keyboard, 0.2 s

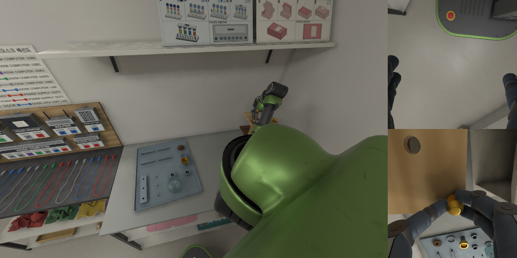R 393 500 669, -2 100 -3, 14 -3 -99, 10, tips 0 -14 145, 12 12 145, -12 15 146. L -183 874 -217, -9 99 9, 72 13 -68, 126, tips 0 75 145, 12 -74 147, -12 -74 147. Base. Head -47 41. Camera 1617, 0 65 76, 100 0 0

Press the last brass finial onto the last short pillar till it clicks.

R> f3 s1 x10 thumb 0 2 -2 index 0 -2 -1 middle 0 -2 -1
